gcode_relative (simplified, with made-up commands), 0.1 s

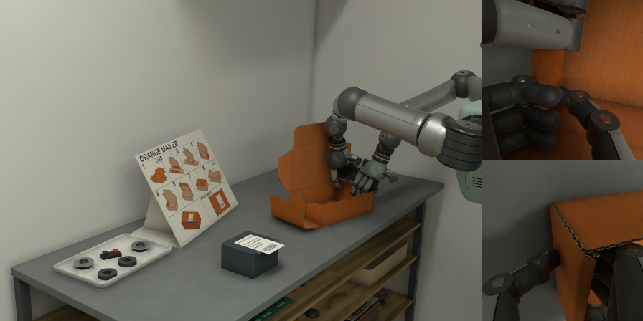R 547 -82 36, 22 26 -94, 5 96 28, 7, tips 0 -10 141, 23 15 146, 0 15 145, -23 15 146. L 627 -63 70, -1 -24 -97, 11 97 -23, 0, tips 0 -1 145, 23 -11 108, 0 -11 108, -23 -11 108. Base. Camera -544 1649 721, 67 -69 -27, -71 -70 2

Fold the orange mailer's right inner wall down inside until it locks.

T1 G91 G1 X0.0 Y0.0 Z0.0 A0.0 B0.0 C0.0 S0.2
T1 M100 (thumb) 0.0 -2.5 1.9
T1 M100 (index) 0.0 1.2 0.3
T1 M100 (middle) 0.0 1.0 0.3
T1 M100 (ring) 0.0 1.3 0.5
T2 G91 G1 X0.2 Y0.7 Z-0.4
